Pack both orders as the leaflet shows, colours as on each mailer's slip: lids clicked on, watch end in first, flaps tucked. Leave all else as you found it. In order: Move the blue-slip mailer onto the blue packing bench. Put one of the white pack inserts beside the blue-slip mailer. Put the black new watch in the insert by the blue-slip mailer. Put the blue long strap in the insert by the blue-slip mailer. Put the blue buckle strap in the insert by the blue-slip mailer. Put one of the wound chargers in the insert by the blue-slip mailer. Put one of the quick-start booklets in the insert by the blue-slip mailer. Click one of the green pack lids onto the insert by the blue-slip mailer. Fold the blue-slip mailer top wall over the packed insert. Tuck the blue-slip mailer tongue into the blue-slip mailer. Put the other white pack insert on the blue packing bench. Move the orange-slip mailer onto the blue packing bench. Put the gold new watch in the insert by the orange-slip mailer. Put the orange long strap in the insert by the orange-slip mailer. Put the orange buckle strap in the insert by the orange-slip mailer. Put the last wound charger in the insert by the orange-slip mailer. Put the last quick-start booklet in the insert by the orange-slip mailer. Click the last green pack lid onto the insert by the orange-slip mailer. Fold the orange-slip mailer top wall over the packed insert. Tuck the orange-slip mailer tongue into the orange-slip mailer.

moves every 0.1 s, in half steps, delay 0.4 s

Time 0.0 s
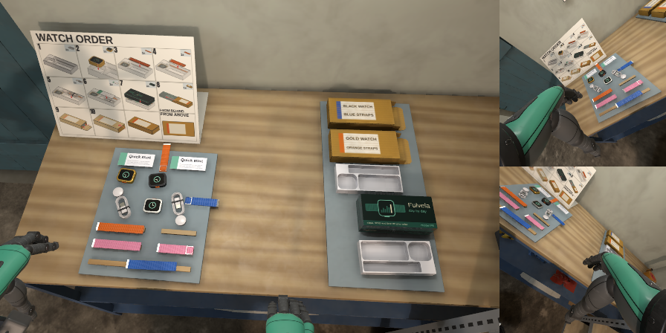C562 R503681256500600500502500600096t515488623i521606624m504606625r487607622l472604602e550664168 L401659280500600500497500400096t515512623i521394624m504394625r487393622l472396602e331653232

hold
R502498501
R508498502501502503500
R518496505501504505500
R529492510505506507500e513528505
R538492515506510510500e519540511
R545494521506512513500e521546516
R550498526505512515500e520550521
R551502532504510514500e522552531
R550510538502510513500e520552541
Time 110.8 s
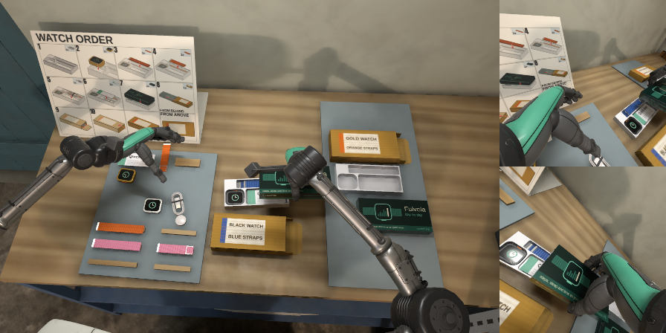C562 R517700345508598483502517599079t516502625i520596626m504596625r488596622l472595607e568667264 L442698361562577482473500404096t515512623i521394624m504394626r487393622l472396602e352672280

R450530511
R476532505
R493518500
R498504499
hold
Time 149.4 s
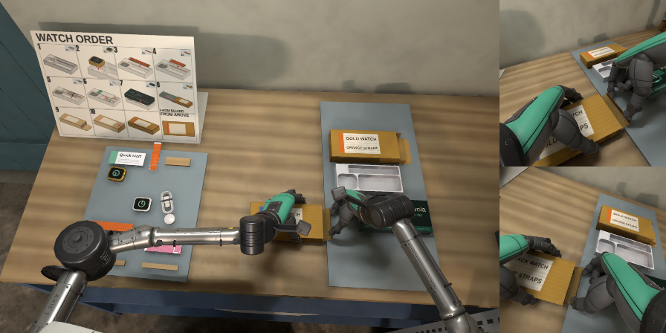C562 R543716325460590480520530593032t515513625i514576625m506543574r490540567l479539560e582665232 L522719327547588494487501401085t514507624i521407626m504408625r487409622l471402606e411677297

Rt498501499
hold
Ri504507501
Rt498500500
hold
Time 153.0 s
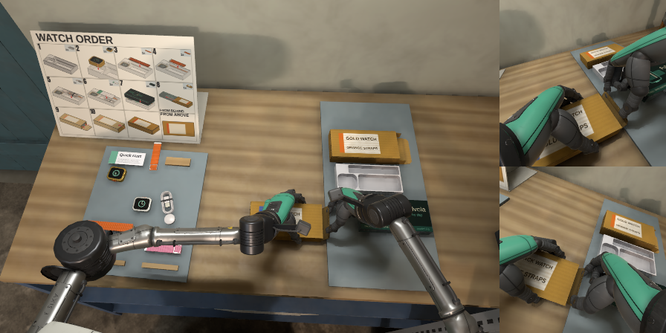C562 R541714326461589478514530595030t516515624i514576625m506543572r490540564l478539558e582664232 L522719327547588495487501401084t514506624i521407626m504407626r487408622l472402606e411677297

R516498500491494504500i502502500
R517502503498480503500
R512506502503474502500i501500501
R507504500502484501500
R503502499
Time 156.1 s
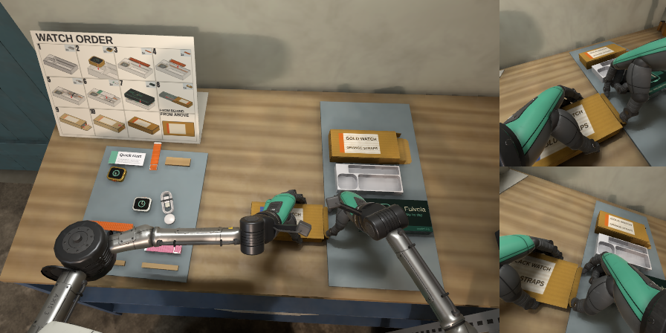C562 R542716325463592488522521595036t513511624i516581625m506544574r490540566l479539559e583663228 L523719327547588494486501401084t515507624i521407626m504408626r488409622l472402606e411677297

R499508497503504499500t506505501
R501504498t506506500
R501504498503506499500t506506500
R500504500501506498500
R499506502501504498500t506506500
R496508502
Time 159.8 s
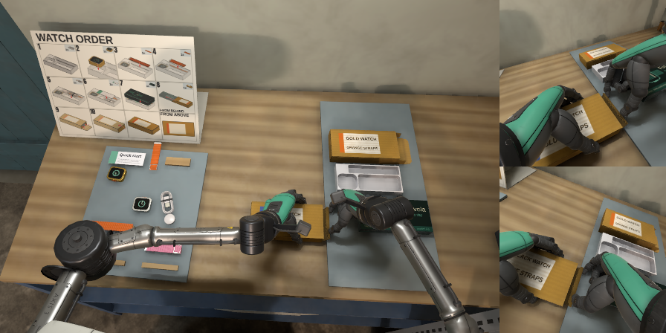C562 R543716326462590479513528595030t515518624i515581625m506544574r490540566l479539559e582665232 L523719327547588494486501401084t515507624i521407626m504408626r488409622l472402606e411677297

R498504499503502499500t500496500
hold
hold
R498502499503502499500
R497504498505506499500t500498501
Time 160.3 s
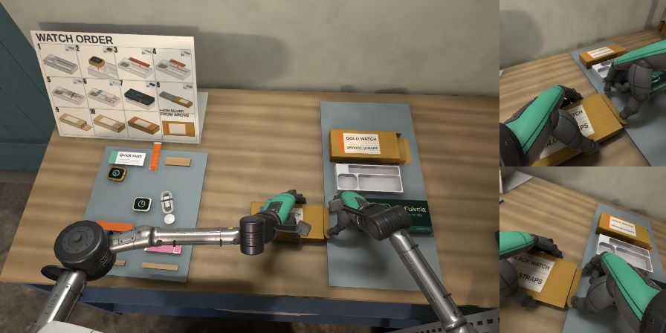C562 R543717326463592487517521596032t515515624i515580625m506544574r490540566l479539559e583664228 L523719327547588494486501401084t515507624i521407626m504408626r488409622l472402606e411677297

R497504498505508499500i499501500 Lt499461500i501523500
R497506498503508499500
R494508499
R489508498500500500500t502499500
R489508498500496500500t504499500
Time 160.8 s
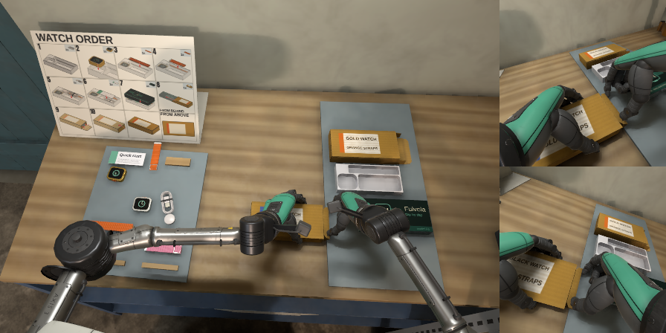C562 R543717326463593490520518596034t514513624i515580625m506544574r490540566l479539559e583663227 L523719327547588494486501401084t515507624i521407626m504408626r488409622l472402606e411677297

R488508500500492500500i501500500
R491510499500492500500t505499500
R491510499499494502500t505499501
R494510499499496502500i501499500
R496508500497496501500
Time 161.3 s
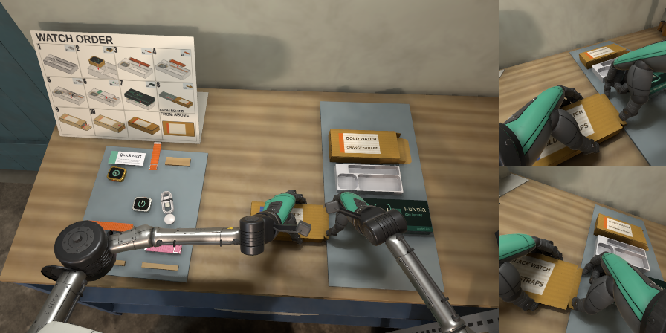C562 R542716326464593491521518596035t513513624i514581625m506544574r490540566l479539559e583663227 L523719327547588494486501401084t515507624i521407626m504407626r488409622l472402606e411677297

R497508501490498501500
R497506501485498503500t502500500
R500502500481498505500
R503498502481498505500t501500500
R506496501486504504500
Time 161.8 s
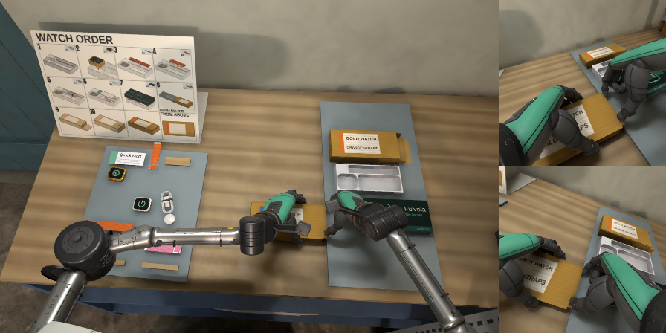C562 R541716326463592486516520597035t516513625i515580625m506544574r490540566l479539559e583664228 L523719327547588494486501401084t515507624i521407626m504408626r488409622l472402606e411677297

R507498500495508501500t498500500
R505498499498508499500
hold
R500500500500498500500
R497500501502494501500t499501500
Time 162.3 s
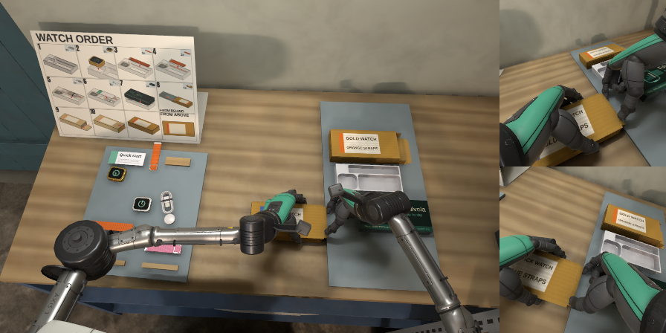C562 R541716325459587474515535592034t518513625i515580625m506544574r490540566l479539559e582666234 L523719327547588494486501401084t515507624i521407626m504408626r488409622l472402606e411677297

R495500501502492501500 Lt500461501i499523500
R495500501502492501500
hold
R500500500500498500500
Ri500501500
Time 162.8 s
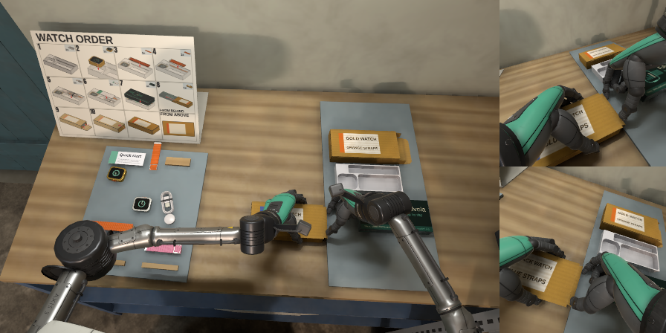C562 R542716325460588474515535593034t515513625i515580625m506544574r490540566l479539559e582666234 L523719327547588494486501401084t515507624i521407626m504408626r488409622l472402606e411677297

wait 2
R495498501503496499500
R492496502507490500500
R490496501507484500500
R490496501507480500500i501500501
R487496502502482501500i502499501
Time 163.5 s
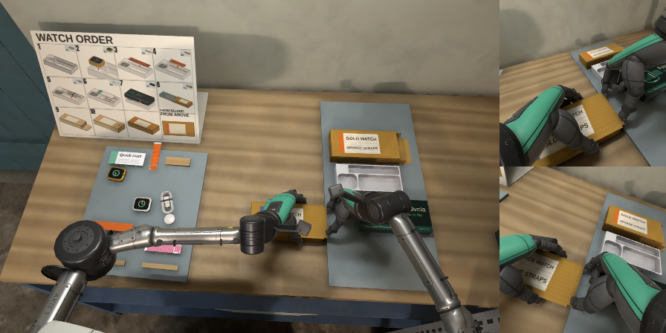C562 R541716325460588473512534593034t515513625i515580625m506544574r490540566l479539559e582666235 L523719327547588494486501401085t515507624i521407626m504408626r488409622l472402606e411677297

R487496502499486502500e497496514
R490498501499490502500i503499500
R491498499499492502500 L501504498
Ri504499500
R493498500i504498500
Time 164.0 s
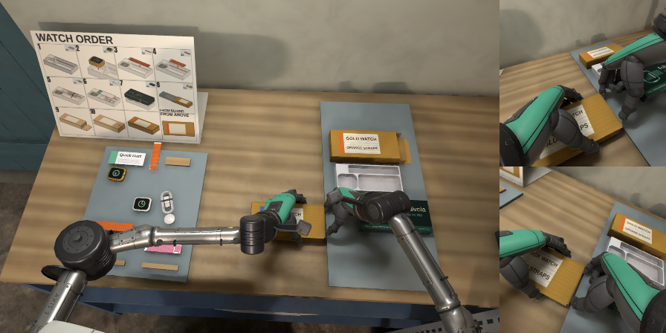C562 R540716326465589472501530595034t515513625i513581626m506544574r490540566l479539559e582666235 L523719327547588494486501401085t515507624i521407626m504408626r488409622l472402606e411677297

R507496500501500503500
R524494498503504502500i504497500
R544486495514510499500i503497500
R552480493523512500500i500499500 L501504498
R536486493519508499500i498501500
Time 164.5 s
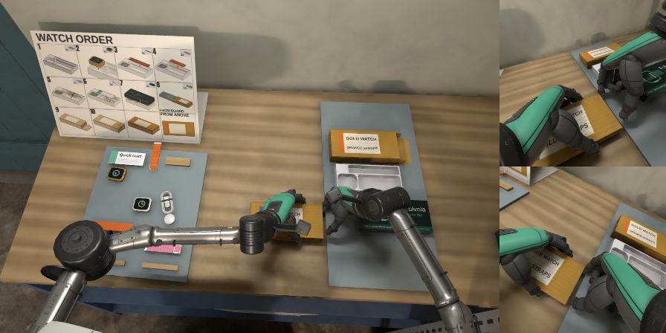C562 R540715326466589470497531595034t515514625i513582625m506544574r490540566l479539559e581665236 L522719327547588494486501401085t515507624i520407626m504408626r487409622l471402606e411676297

hold
R502500501
hold
R501494503t500503500i500497500 L499504497
R507470511502500497500t500508500i500492500 L496504486
